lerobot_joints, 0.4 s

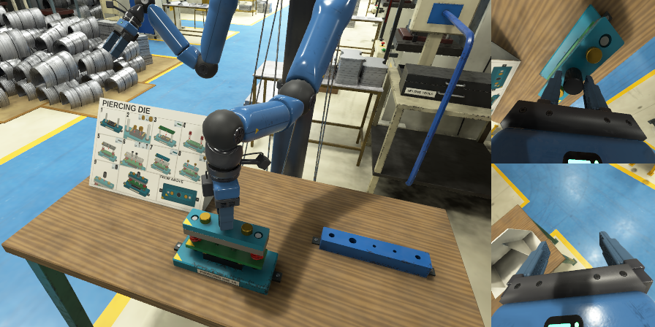R joints 59 9 132 32 -103 152, 403 -530 353, 70 -16 -69, -23 -97 0, 94. L joints 6 33 71 0 -104 -44, 621 274 170, 0 -1 -100, 61 79 -1, 42. Torso joints 832. Base. Camera 960 608 650, -63 -52 -57, -65 76 3
{"right_j1.pos": 59.1, "right_j2.pos": 9.5, "right_j3.pos": 131.6, "right_j4.pos": 32.2, "right_j5.pos": -103.2, "right_j6.pos": 152.4, "right_grip.pos": 100, "left_j1.pos": 6.3, "left_j2.pos": 32.7, "left_j3.pos": 71.4, "left_j4.pos": 0.3, "left_j5.pos": -104.3, "left_j6.pos": -44.0, "left_grip.pos": 44, "t1.pos": 832.1, "forward.pos": 0.0, "left.pos": 0.0, "turn_left.pos": 0.0}

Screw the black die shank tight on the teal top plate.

{"right_j1.pos": 59.1, "right_j2.pos": 9.5, "right_j3.pos": 131.7, "right_j4.pos": 32.2, "right_j5.pos": -103.2, "right_j6.pos": 152.4, "right_grip.pos": 100, "left_j1.pos": 6.6, "left_j2.pos": 33.0, "left_j3.pos": 71.0, "left_j4.pos": 0.4, "left_j5.pos": -104.2, "left_j6.pos": 10.3, "left_grip.pos": 44, "t1.pos": 832.1, "forward.pos": -0.1, "left.pos": 0.1, "turn_left.pos": 0.0}
